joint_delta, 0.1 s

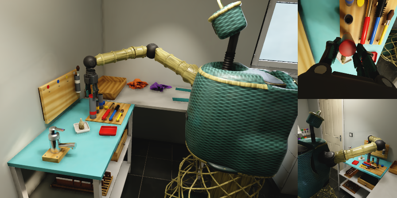R joints 110 46 66 89 105 82 -35, 831 -302 199, 0 1 -100, -96 29 0, 46. Torso joints 623. Base. Camera 380 900 731, 3 -91 -40, -100 -7 7

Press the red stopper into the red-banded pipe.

R500500499501498498496490 B500500500
